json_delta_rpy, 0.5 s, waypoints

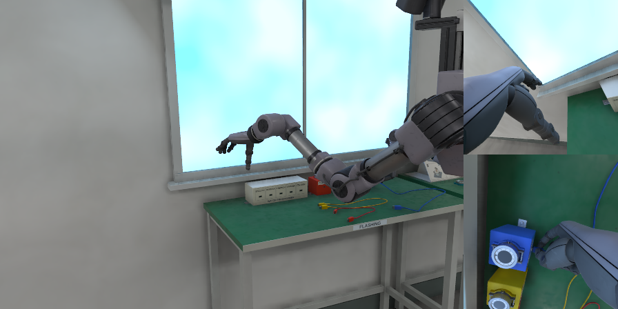R 563 -467 52, 69 55 -48, -33 -35 -88, 0, tips 23 57 117, 23 73 125, 5 36 72, -11 33 67, -26 31 62. L 747 173 234, 40 0 -92, -92 0 -40, 96, tips 15 12 123, 26 -105 124, 5 -106 125, -16 -106 122, -40 -102 103. Base. Camera -297 1179 555, 71 -67 -21, -69 -72 -4

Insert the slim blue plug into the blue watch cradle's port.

{"right": {"position": {"x": -0.2, "y": 0.1, "z": 0.0}, "rotation": {"roll": -0.1, "pitch": -0.4, "yaw": 0.1}, "thumb": {"thumb_x": 2.1, "thumb_y": 9.6, "thumb_z": -5.7}, "index": {"index_x": -2.1, "index_y": -16.8, "index_z": -4.9}, "middle": {"middle_x": 0.0, "middle_y": 0.5, "middle_z": 0.1}, "ring": {"ring_x": -0.3, "ring_y": -0.2, "ring_z": -0.3}, "little": {"little_x": 0.4, "little_y": -0.1, "little_z": 0.0}}, "left": {"position": {"x": 1.1, "y": -0.2, "z": 0.6}, "rotation": {"roll": 0.0, "pitch": -0.1, "yaw": 0.0}, "thumb": {"thumb_x": -0.1, "thumb_y": 0.0, "thumb_z": 0.0}}}
